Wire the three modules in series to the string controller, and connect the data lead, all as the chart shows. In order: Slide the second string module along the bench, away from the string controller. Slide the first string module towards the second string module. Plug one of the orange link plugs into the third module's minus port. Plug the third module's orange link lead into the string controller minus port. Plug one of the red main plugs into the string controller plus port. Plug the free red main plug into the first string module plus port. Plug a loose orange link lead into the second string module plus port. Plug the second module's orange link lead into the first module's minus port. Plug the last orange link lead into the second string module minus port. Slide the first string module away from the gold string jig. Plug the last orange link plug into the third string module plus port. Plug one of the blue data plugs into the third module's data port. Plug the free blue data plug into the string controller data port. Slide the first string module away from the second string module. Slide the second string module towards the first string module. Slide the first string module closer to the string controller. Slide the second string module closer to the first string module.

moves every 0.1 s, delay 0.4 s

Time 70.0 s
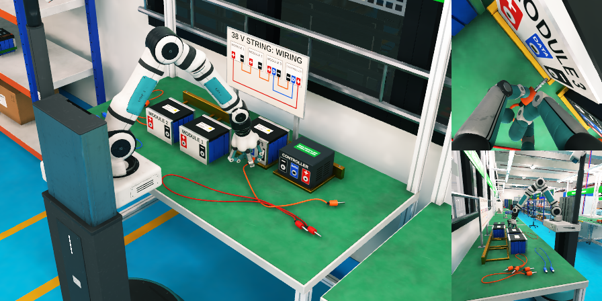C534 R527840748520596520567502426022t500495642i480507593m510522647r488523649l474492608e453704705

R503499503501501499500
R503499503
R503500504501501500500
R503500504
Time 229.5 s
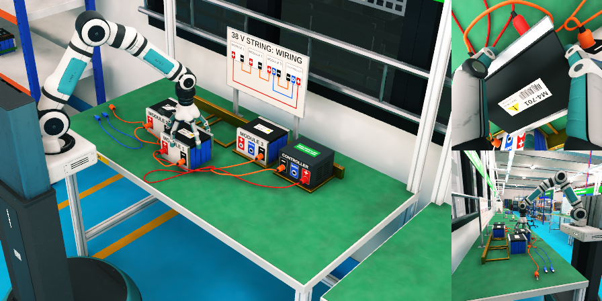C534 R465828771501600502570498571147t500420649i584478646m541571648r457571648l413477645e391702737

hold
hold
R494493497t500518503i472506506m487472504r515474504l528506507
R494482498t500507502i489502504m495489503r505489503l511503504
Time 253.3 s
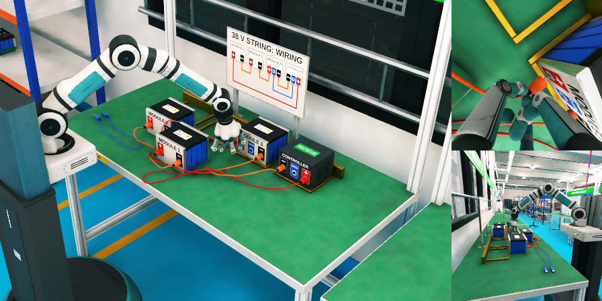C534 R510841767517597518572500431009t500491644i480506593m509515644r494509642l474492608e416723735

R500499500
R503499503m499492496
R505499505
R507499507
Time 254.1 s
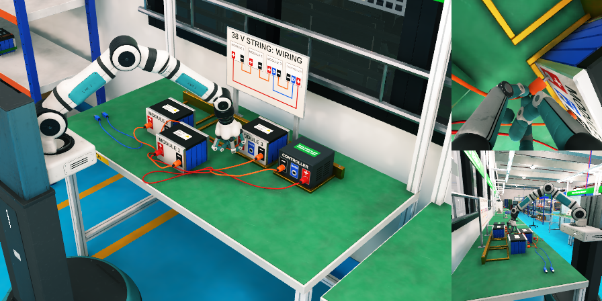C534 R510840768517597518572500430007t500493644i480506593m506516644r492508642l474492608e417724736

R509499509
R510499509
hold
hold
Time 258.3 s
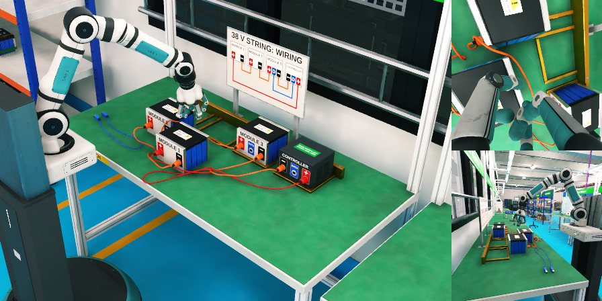C534 R468809786511596526593499464035t500477644i480506593m515521646r484521647l474492608e381697733

R445501534502482501500
R445501534502482501500
R445503534502482501500
R446506533502482501500
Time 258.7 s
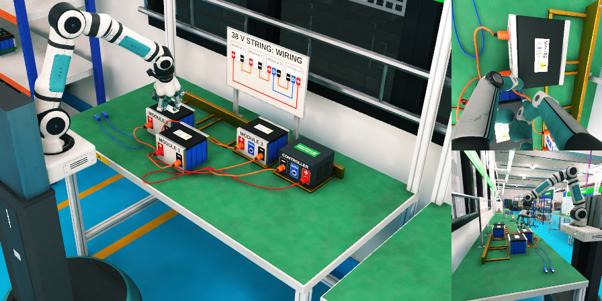C534 R444809801504595530599499490035t500477644i480506593m515521646r484521647l474492608e371694734

R447513532502482501500
R449519532502482501500
R450524532502482501500
R451526531502482501500
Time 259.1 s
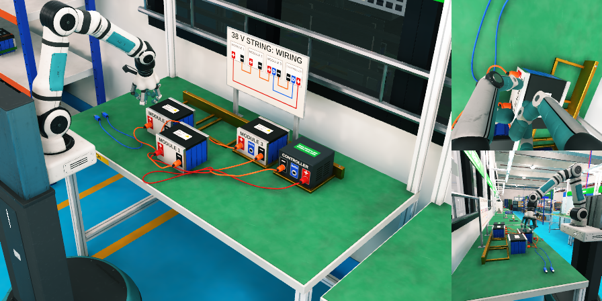C534 R423809815496595532599500513035t500477644i480506593m515521646r484521647l474492608e365693735

R452526529502483502500
R456524527502485502500
R467519521502488501500
R478513514501492501500
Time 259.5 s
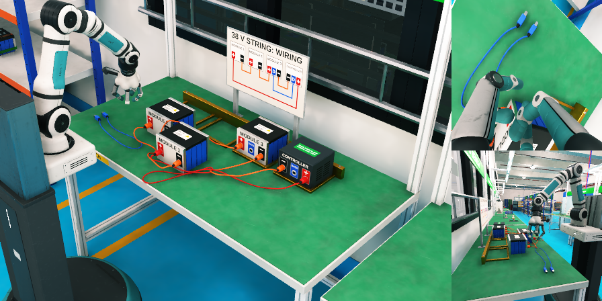C534 R397817831486594531590500543035t500477644i480506593m515521646r484521647l474492608e364695744

R489505507501496501500
hold
hold
hold
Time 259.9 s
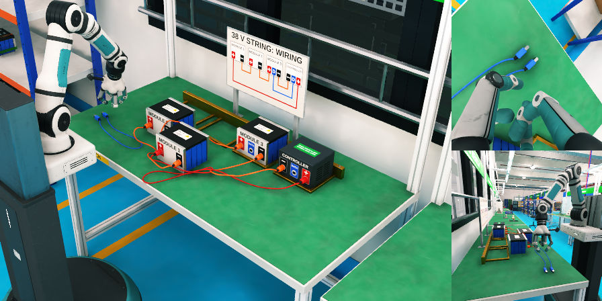C534 R378828843478593529579500562035t500477644i480506593m515521646r484521647l474492608e364699756

hold
hold
R501500498
hold
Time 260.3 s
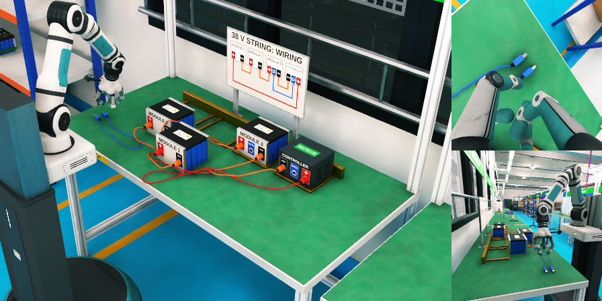C534 R375829845476593529576500565035t500477644i480506593m515521646r484521647l474492608e364701758

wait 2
R498509501t500499501
R495520505500499500500
R494527507t500499501
R494527507
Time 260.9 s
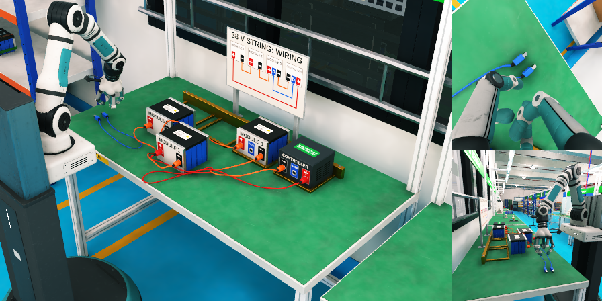C534 R375830845476593529576500565035t500477644i480506593m515521646r484521647l474492608e364701758

R494523506501499500500
R494519505
R495516503
R497513503
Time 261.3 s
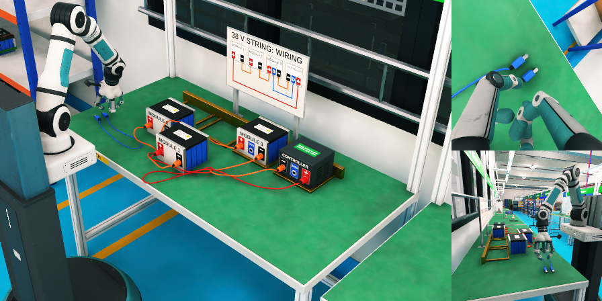C534 R374837847475593528576500565035t500476645i480506593m515521646r484521647l474492608e366704764

R498507501
Rt500500499
Rt500503497r498502502
Rt500502497r497503503
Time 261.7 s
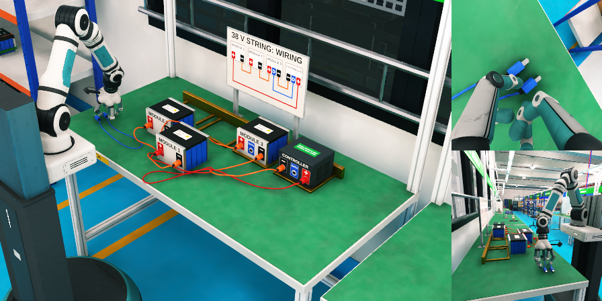C534 R371847849475593528575500566035t500476645i480506593m515521646r484521647l474492608e367709771

Rt500502498
Rt500510501m496495501r499501502
R499501499t500508503m494492497r503494500
R499501499499500500500t500509502m494491497r506490496
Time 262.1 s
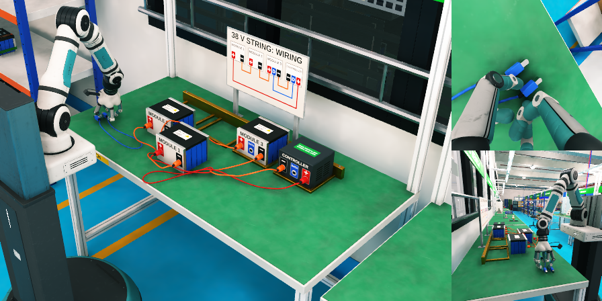C534 R371849850476593529575499566033t500478643i480506593m515521646r486520646l474492608e367710772

Rt500512499m493490495
Rt500509499m494491496r504494497
Rt500512497m493491495r503495498
Rt500514495m493490494r504494497
Rt500517492r504493496
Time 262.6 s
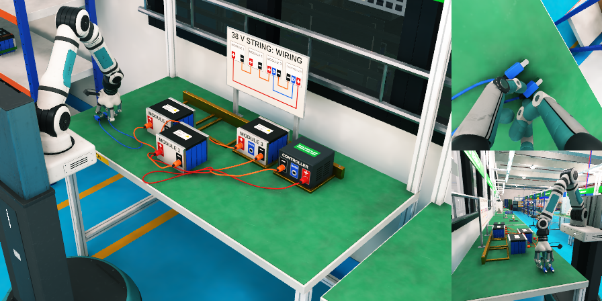C534 R371849850476593528575500566019t500487645i480506593m511515645r489516646l474492608e367710772

Rt500521487m494489493r505492496
Rt500519488
Rt500516490
hold
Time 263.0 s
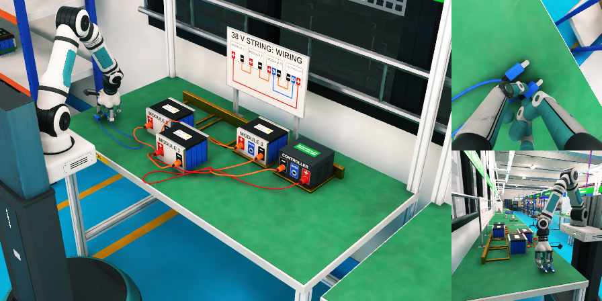C534 R371849850476593528575500566013t500491647i480506593m509515645r490514645l474492608e367710772

hold
R500487499
R501474496500502500500
R505466483498510499500
R510466469496519498500
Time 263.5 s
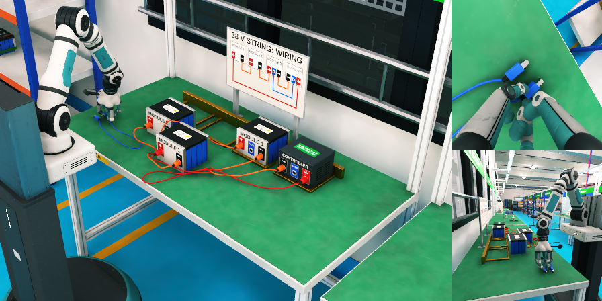C534 R371849850476593528575500566013t500492647i480506593m510516645r490515645l474492608e367710772

R513472460494526498500
R515480456493529498500
R517484455492531497500
R518484454492531498500
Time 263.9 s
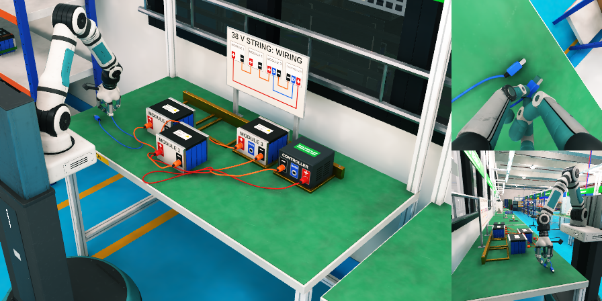C534 R372840847478593528579500561011t500495646i480506593m509515645r491515646l474492608e365705765

R520485452492530499500
R523487450492530500500
R525488449491531501500
R527489448491531502500
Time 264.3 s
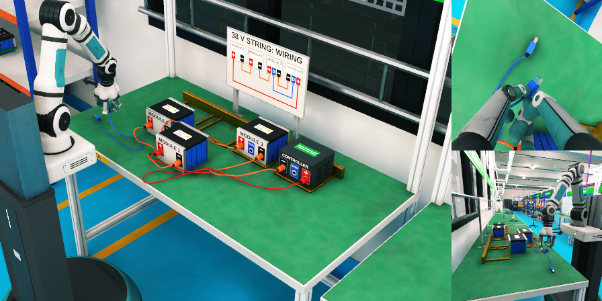C534 R378830829493596525597501523011t500495646i480506593m509515645r491515646l474492608e360695748

R529489447492531503500
R530490446493530504500
R531491447495530505500
R532492448497530506500
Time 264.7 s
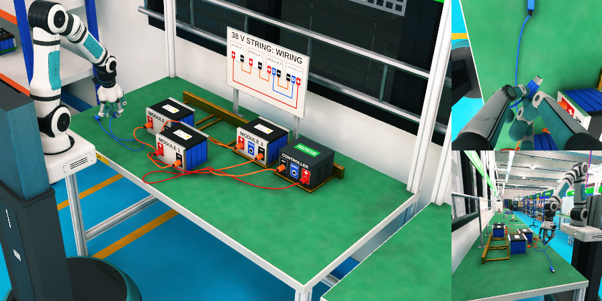C534 R388824808501599515597502477011t500495646i480506593m509516645r491515646l474492608e356691733

R533493450501529507500
R533495453505528507500
R532497455507526507500
R532497457508525507500
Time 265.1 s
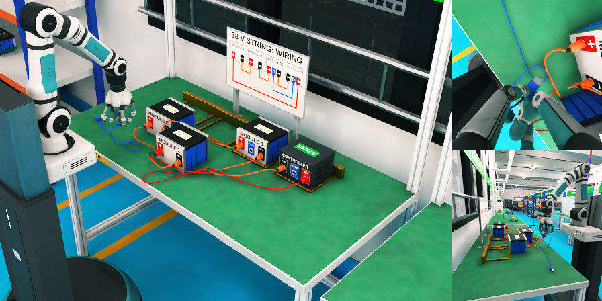C534 R400820785500600506577504437011t500496646i480506593m508516645r491515646l474492608e352690723

R532498458509525507500
R531499459511524506500
R530500460513524506500
R530501461516524505500
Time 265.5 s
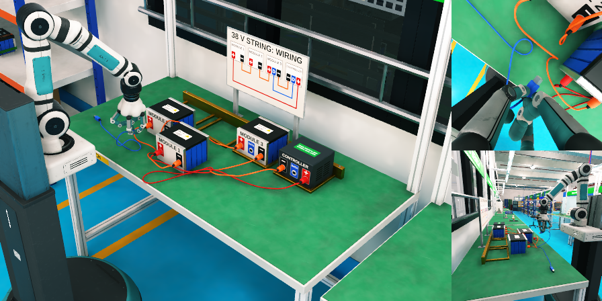C534 R412818767493599513548514413011t500496646i480506593m508516645r491515646l474492608e351690719

R528503463518524503500
R526505466520523502500
R524506469521523501500
R524507470521522500500
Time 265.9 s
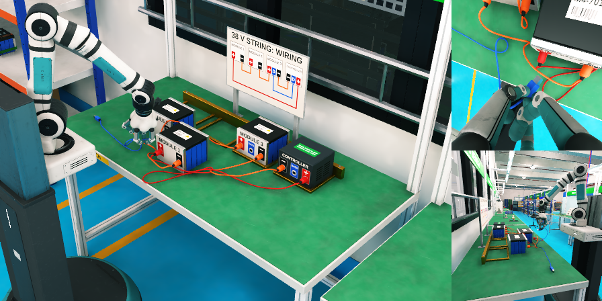C534 R427817748491593535507535407011t500496646i480506593m508516645r491515646l474492608e358690719

R524507471521522499500
R524508472521523498500
R524508473521523497500
R524509475520523496500
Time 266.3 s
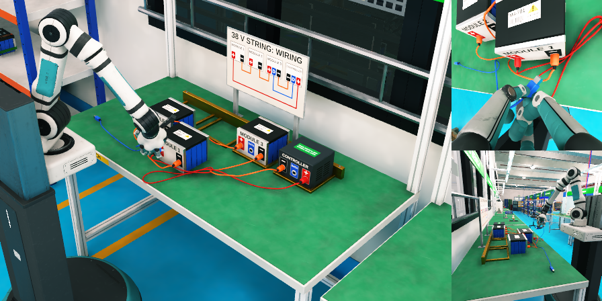C534 R439819734505578562474561425011t500496646i480506593m508516645r491515646l474492608e371693712

R524509476519523495500
R523509478517522494500
R522508479514519494500
R521506479510517495500
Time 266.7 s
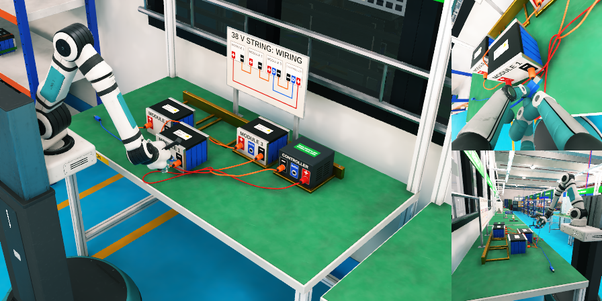C534 R450822722531555578456581461011t500496646i480506593m508516645r491515646l474492608e385700698

R521505479507515496500
R522504480504513496500
R522503480502512496500
R522502479501511496500
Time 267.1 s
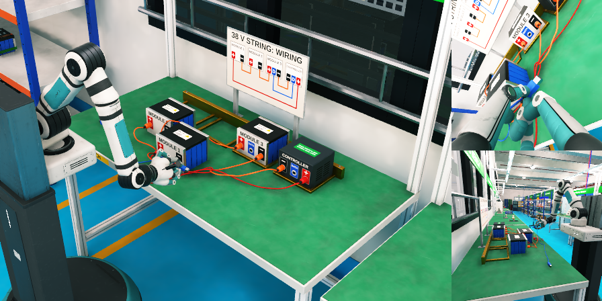C534 R462825711559531575456590497011t500496646i480506593m508516645r491515646l474492608e395710685

R520502480501510497500
R518502482500508498500
R514501487500506498500
R507500494
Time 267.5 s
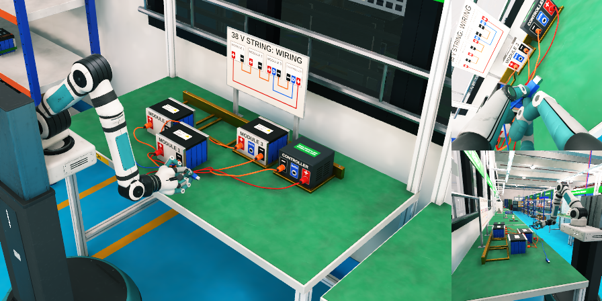C534 R472827701575522563463592512011t500496646i480506593m508516645r491515646l474492608e400716681

hold
R499499501500501500500
hold
hold
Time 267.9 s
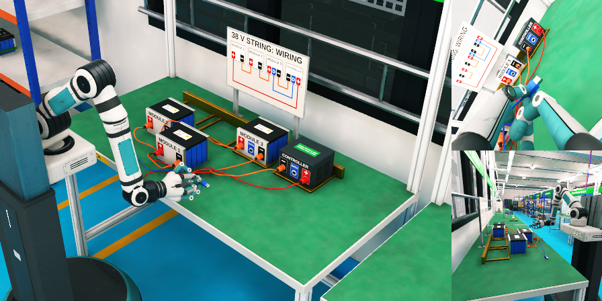C534 R480828693582518554468593517011t500496646i480506593m508516645r491515646l474492608e402720679

hold
hold
R498499502
hold
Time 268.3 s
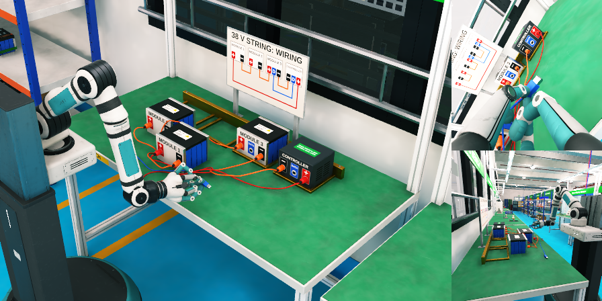C534 R481828692583518553469593518011t500496646i480506593m508516645r491515646l474492608e403720679

hold
R499499501
hold
hold
R500501501500499503500
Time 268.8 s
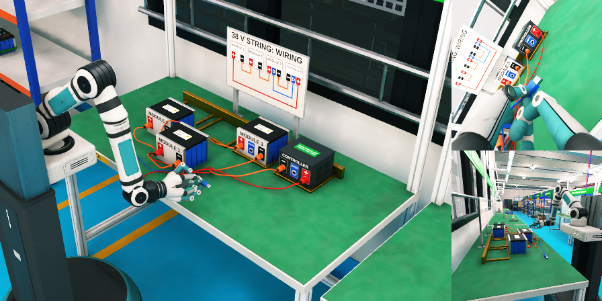C534 R480828693583518553468593518011t500496646i480506593m508516645r491515646l474492608e402720679

R502502502500497507500
R504504504501494513500
R505505506502492518500
R506506506502492521500
R506507505502492522500
R506508505502491522500
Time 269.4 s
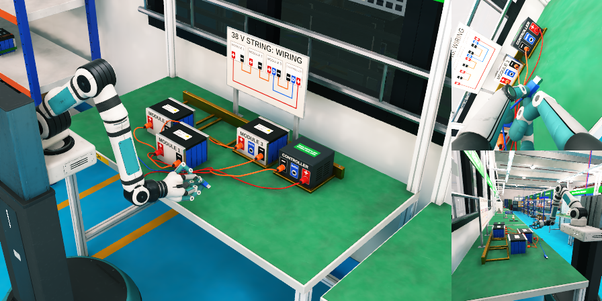C534 R481828693581522554464592517011t500496646i480506593m508516645r491515646l474492608e402719680

R506508506502491522500
R506508506501492521500
R506509505501492520500
R504513503501495514500
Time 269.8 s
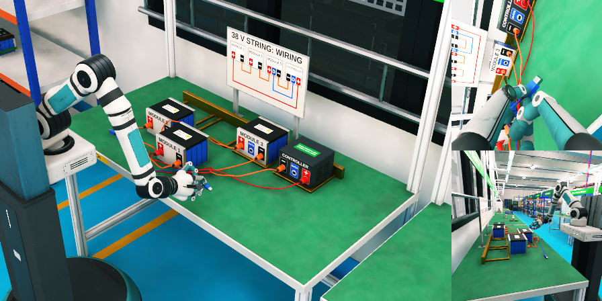C534 R483832696567539563440579515011t500496646i480506593m508516645r491515646l474492608e402717683

R501518502501498507500
R499517501
R499512501
R499506500
